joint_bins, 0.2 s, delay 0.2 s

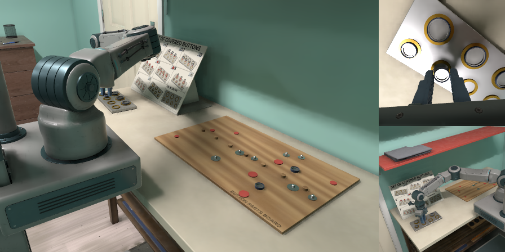R joints -31 84 79 71 -81 81 63, 339 576 42, 1 0 -100, 62 -79 0, 24. Torso joints 511. Base. Camera -82 -683 484, 52 74 -43, 83 -56 2

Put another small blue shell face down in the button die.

128 129 127 128 128 127 128 45 128 128 128 128
